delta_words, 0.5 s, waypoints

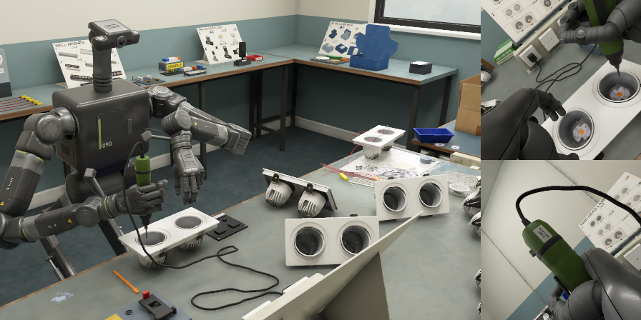R -197 560 1220, 86 -15 48, 41 -35 -84, 0, tips 19 34 120, 19 44 117, 6 45 79, -10 40 76, -24 40 71. L -167 652 1335, -8 100 -5, -50 0 86, 57, tips 15 -10 125, 23 -82 125, 6 -83 125, -10 -40 66, -21 -39 60. Base. Camera 1572, 0 37 93, 100 -1 0

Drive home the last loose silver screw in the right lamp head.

R left 3 down 37 away 4 tipaway 0t501526490i501493496m500498494r500500490l503499488 L right 0 open 1t500500500i500500500m500500500r500500500l500500500 B500500500
